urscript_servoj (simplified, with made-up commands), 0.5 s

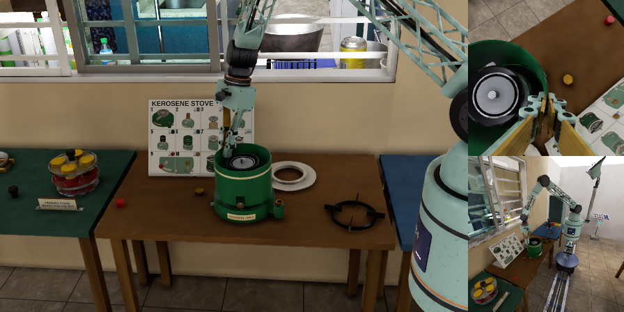R joints 43 55 98 31 30 -116, 687 -495 183, 19 18 -97, 72 -69 1, 4. Torso joints 271. Base. Camera 439 1021 1041, 13 -86 -50, -99 -12 -5
servoj([0.7505, 0.9599, 1.7096, 0.5407, 0.5182, -2.0332])
rq_move(250)
set_torso([0.271])
set_base([0.000, 0.000, 0.0000])

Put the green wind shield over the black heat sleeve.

servoj([0.7495, 0.9769, 1.7015, 0.5422, 0.5163, -2.0333])
rq_move(255)
set_base([0.000, 0.000, -0.0001])
